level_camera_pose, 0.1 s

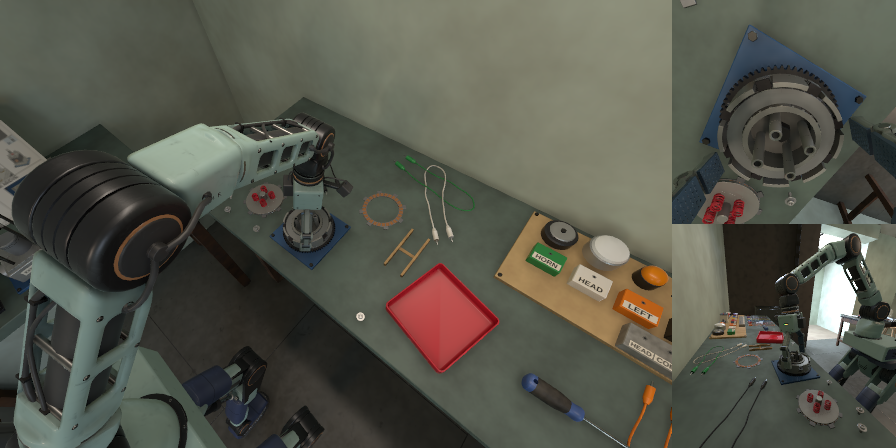R -137 640 408, -22 98 -2, 8 -1 -100, 138. Base. Camera 689, -7 84 53, 100 9 0
R466660352478598498508499400138 B500500500

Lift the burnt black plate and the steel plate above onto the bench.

R466660352478598498508499400123
